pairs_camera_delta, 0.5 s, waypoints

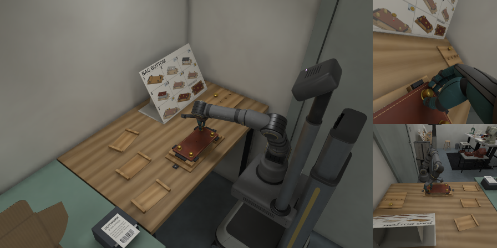R 74 12 1442, -1 76 65, 29 -62 73, 21, tips 12 22 105, 20 56 105, 5 56 105. Base. Camera 1006, 1 -76 -65

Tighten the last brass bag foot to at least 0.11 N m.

position x=-1 y=+3 z=+2 rotation rx=+0.8 ry=-52.4 rz=-44.9 grip=-1 thumb thumb_x=+1 thumb_y=+0 thumb_z=+0 index index_x=+0 index_y=+0 index_z=+0 middle middle_x=+1 middle_y=-1 middle_z=+0 | base forward=+0 left=+0 turn_left=+0.0
